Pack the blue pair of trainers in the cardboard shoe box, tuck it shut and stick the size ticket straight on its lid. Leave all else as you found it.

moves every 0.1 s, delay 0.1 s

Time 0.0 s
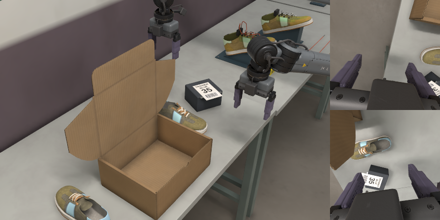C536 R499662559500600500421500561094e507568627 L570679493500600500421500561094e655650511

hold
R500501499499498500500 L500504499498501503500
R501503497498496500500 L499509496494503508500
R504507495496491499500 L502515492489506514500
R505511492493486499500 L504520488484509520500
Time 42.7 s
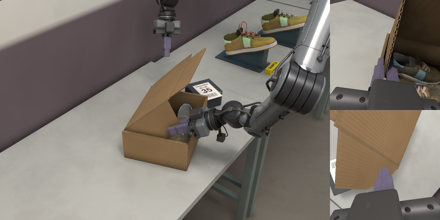C536 R500669570498588453404485475000e546573652 L504691486412543520522500598008e571608420

hold
R500500500
hold
R500500500500500500540
R500497502499502499540 L498497501499500498500
R500492504497505498540e506495508 L496492503499502494500
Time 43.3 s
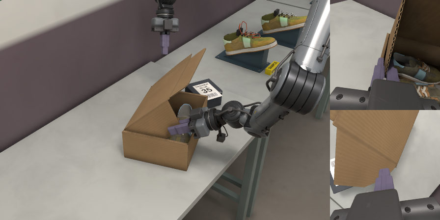C536 R500668570498588453404485475000e546573653 L504691486412543520522500598008e570607419

R500484509495510497540e514494516 L493486504499504489500
R499477513493514497540e521494522 L490480506498504485500
R499475515493515497540e523492523 L489478506497502484500
R499476515494514497537 L489478506496500484500
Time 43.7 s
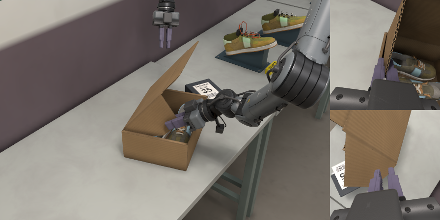C536 R500660575494584446401488493030e554569661 L501684487423559523526497596007e566594411

R499479514495513497500 L490481505496500486500
R500483513496511497500 L490483504496500488500
R500486511497509498500 L490485503496500489500
R501490510497509499500 L489486504496500489500
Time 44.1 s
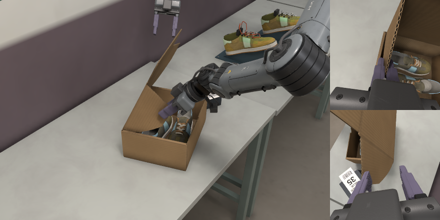C536 R499651581487581443401492512060e562567668 L496676489437575518526498597007e562586409

R501494509498509499500 L488486504496500489500e478490511
R501497509499509498500 L487486505496500488500
R501499509500510498500 L483485506496500486500
R502501511501511498500 L482485506495500485500
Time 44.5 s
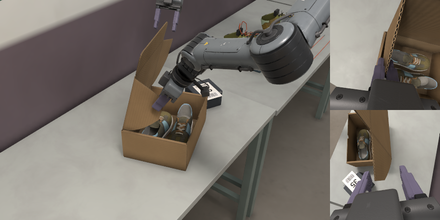C536 R500649585480580443404495526060e567566671 L491670491452587513526499597007e551583416

R502502512501511498500 L488489504496500490500
R501503512501511498500 L495495502499500496500
R502503507501507499500 L499499500500500499500
hold
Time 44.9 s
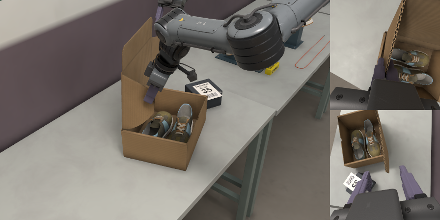C536 R500650590474581448409497541060e571566673 L487667492464593510526500597007e545581421

hold
hold
hold
R508498492502498501515
R517498483505497502500
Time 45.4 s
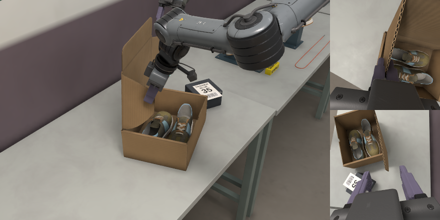C536 R501650590473582449409496542060e571566673 L487667492464593510526500597007e545581421

R526503470509494504500
R532512460512492505500e476508486
R526526456511493504500e464515474
R516537456510495502500e458524464
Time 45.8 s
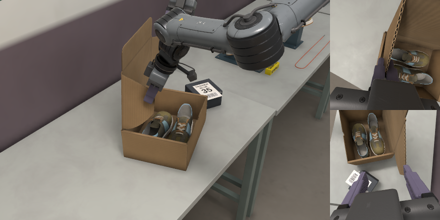C536 R513653575473587458406485531075e561570667 L487667492464593510526500597007e545581421

R509543455510496499500
R506544455509497497500
R505544454508498495500
R504544455507498492500
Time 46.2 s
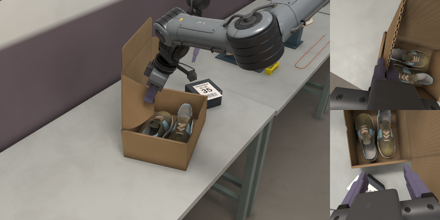C536 R517672556477592469404484524075e543584644 L487667492464593510526500597007e545581421

R503544455506499490500
R502544458506500489500e483524435
R501546465504501490500e492522442
R500546474502501493500e500521454
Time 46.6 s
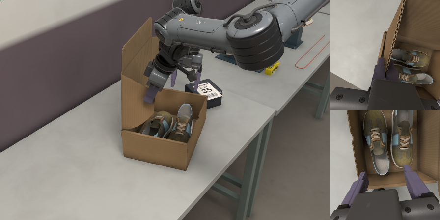C536 R518692536491597478402496522075e536595616 L487667492464593510526500597007e545581421

R500544485501500497500
R498540491
R498539494
R497537493
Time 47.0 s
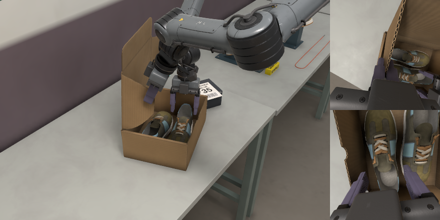C536 R517711530496598479402501522075e540604603 L487667492464593510526500597007e545581421

R498529494
R498519496
R499509499
hold
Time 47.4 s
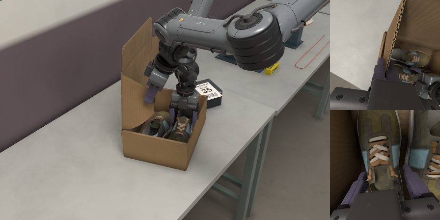C536 R517722528496598479402500522075e543608596 L487667492464593510526500597007e545581421

hold
R500500500500500500460
R500500500500500500460
R500500500500500500460
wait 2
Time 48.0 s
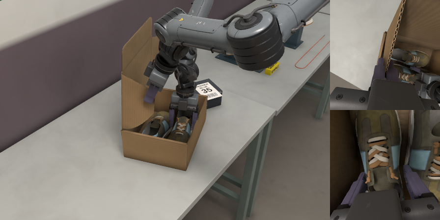C536 R517723528496598479402500522074e543608596 L487667492464593510526500597007e545581421

R500500500500500500460
R499500500500500500490
R500499498500501500490
R500498497500503500490
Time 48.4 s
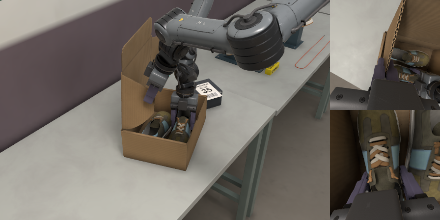C536 R517723528496598479402500522060e543608596 L487667492464593510526500597007e545581421

R499498495500505500490
R498499494500505500490
R498500495500504500500
R499501497500504500500
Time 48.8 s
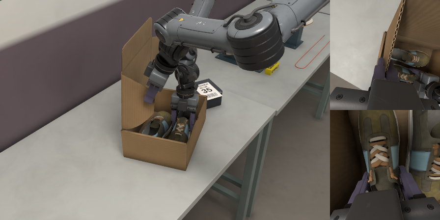C536 R517722525495598480404501528058e544609595 L487667492464593510526500597007e545581421

R499501498
hold
hold
hold
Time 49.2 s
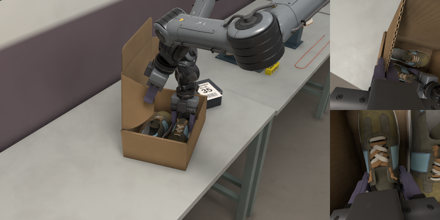C536 R516723525494598480405501531057e544609594 L487667492464593510526500597007e545581421

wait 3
R500500499501500501518
hold
R500500499500500500500
hold
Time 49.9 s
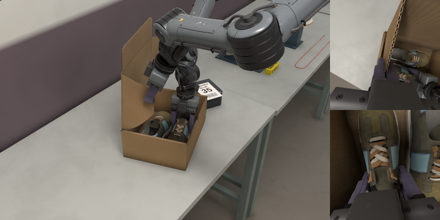C536 R516722525494598480405500531058e544609594 L487667492464593510526500597007e545581421

hold
hold
R500496501
R500488503
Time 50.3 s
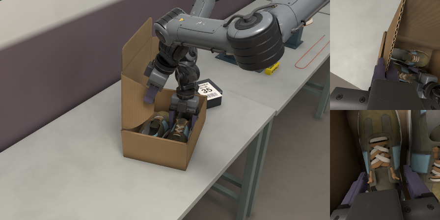C536 R516722524494598480405500531075e544609594 L487667492464593510526500597007e545581421

R500476506e490488518
R501464508e487482525
R502457509e487481528
R503454510e489480528
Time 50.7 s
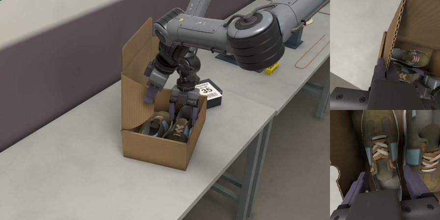C536 R517710527494598480405500531075e539602605 L487667492464593510526500597007e545581421

R503452516499501499500e491479533
R501450525497502498500
R499450533494503498500
R498452537492504499500
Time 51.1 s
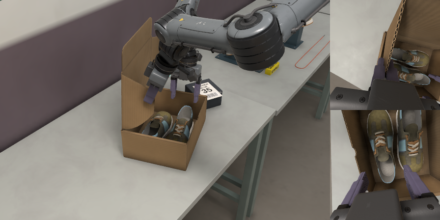C536 R517688536494597477406502533075e537593623 L487667492464593510526500597007e545581421

R498455540491504500500
R498457541491503501500
R496458543491503502500e528473557
R495459544491502504500e534472554
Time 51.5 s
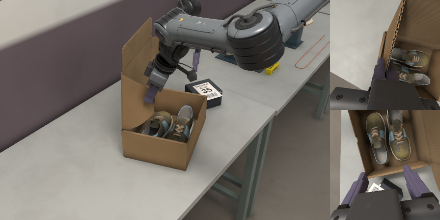C536 R517668553491593465407506537075e547582649 L487667492464593510526500597007e545581421

R493461546491502505500e541473551
R490463547492502506500
R482470547493502508500
R472483547494502508500
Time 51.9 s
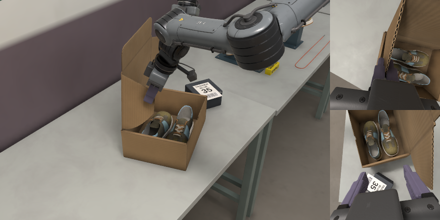C536 R512651573482587454408502540075e565571669 L487667492464593510526500597007e545581421

R468502537495502506500
R468519520497502505500
R475529502498501503500
R483532488
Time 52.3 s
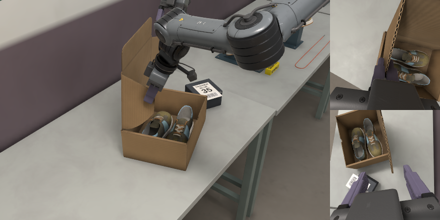C536 R499654586473582449409497542075e568573670 L487667492464593510526500597007e545581421

R490528484
R494519487
R496511494e492503494
R499505497e495500497
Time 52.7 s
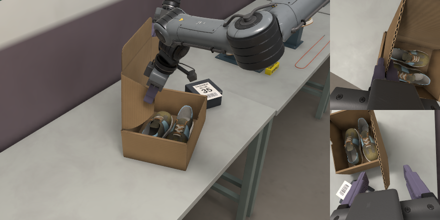C536 R495664581473581449409497542075e563578665 L487667492464593510526500597007e545581421

hold
hold
hold
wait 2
R500500501
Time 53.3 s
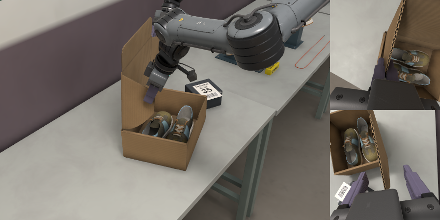C536 R495665580473581449409497542075e562578665 L487667492464593510526500597007e545581421

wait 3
R500500500500500500460
R500500500500500500460
R500500500500500500460
hold
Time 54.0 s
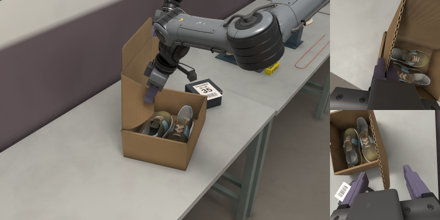C536 R495665580473581449410497542072e563578665 L487667492464593510526500597007e545581421

R500500500500500500460
R500499500500500500460
R500499500500500500463
R499500501
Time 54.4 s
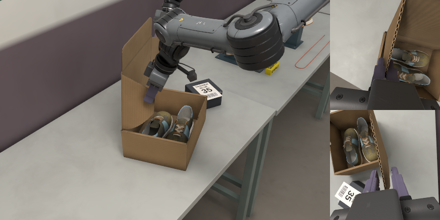C536 R495665580473581449409497542014e563578665 L487667492464593510526500597007e545581421

hold
hold
R502500499500503499500
R505500497499508499500
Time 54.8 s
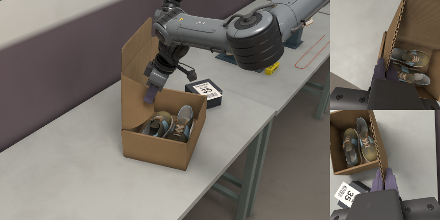C536 R495665580472582449410497544007e563578665 L487666492464593510526500597007e545581421

R509501495499514500500
R512501492500521500500
R514501489499526500500
R513501486498528500500
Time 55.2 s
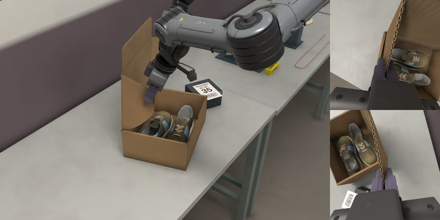C536 R500665577458581459427496568007e567582666 L487667492464593510526500597007e545581421

R512500484498527500500
R510500483499527500500e491518485
R508500482499527500500e486521479
R506500481498527500500e485526473
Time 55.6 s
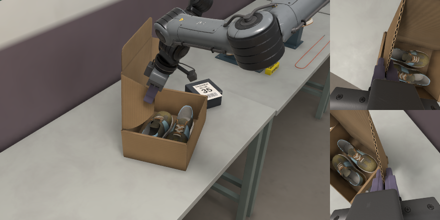C536 R505665571444580479462497592007e564590660 L487666492464593510526500597007e545581421

R505500480498527500500
R502500479499527500500
R499500478499528500500
R498500479498528501500
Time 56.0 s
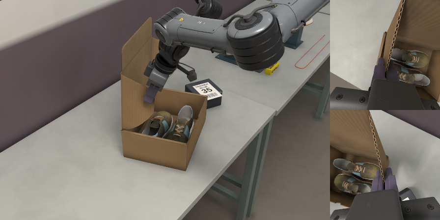C536 R506665562440580503503499600007e564611641 L487666492464593510525500597007e545581421

R497500481499527501500
R494500483499527500500
R494499484499524499500
R495499488500517499500
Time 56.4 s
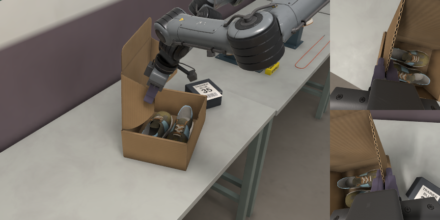C536 R504666555445580525542501591007e571626619 L487666492464593510526500597007e545581421

R498499493500509500500
R499500497499503500500
hold
R500499499500500500500
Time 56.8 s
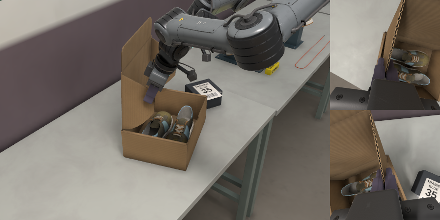C536 R504666553447580529550501587007e570627615 L487666492464593510526500597007e545581421

hold
hold
R500499500500500500529
hold
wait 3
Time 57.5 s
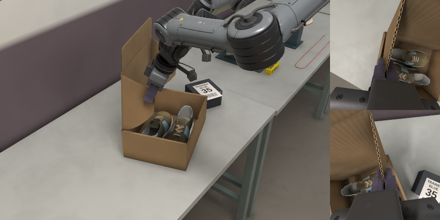C536 R504666553447580529550501587008e570627614 L487666492464593510526500597007e545581421

hold
hold
hold
R501501498499497500500 L501501500500499501500
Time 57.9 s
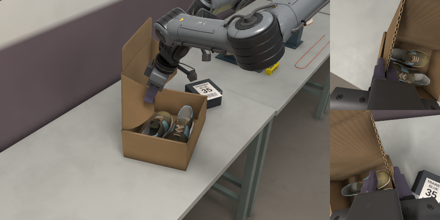C536 R504665553447580529550501587036e570627614 L487666492464593510526500597007e545581421

R503501495497494500500 L502503501501498503500
R508503492496491500500 L505507500502498506500
R514507489496488500500 L511511498504499511500
R518511490496488499500 L515514496505500513500
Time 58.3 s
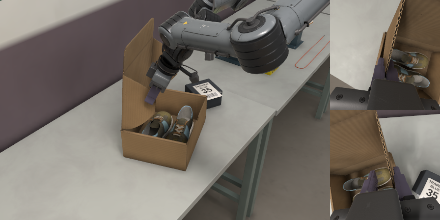C536 R506667550444581520540505591036e570625620 L488668492456589511523499597007e551584416

R518511492496490499500 L515515495504500513500
R515511495497491499500 L512514496504500512500
R513511496497492498500 L511513496504500511500e517505491
R513512497497492498500 L510514496503501511500
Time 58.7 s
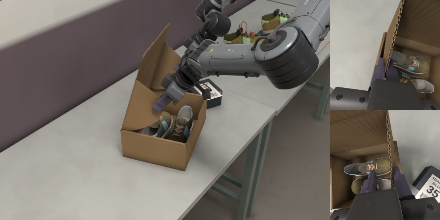C536 R514671548444582507526509596036e567621627 L494674490440578517524497597007e561586410

R514513497498492498500 L510515495503502511500
R514515498498492498500 L510517495503502512500
R516517498497491498500 L510519494503502514500
R516519500497490498500 L509521495503503515500
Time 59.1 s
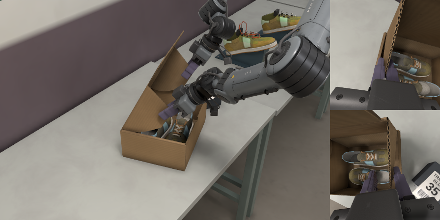C536 R520678546446584497515512598036e558612633 L499681488427565522526497596007e566593410

R516522501496489497500 L508523495503503516500
R513520501496490498500e474469505 L506521495502503515500
R509515502497492499500 L504516497502502511500
R505508500 L502509499501501506500
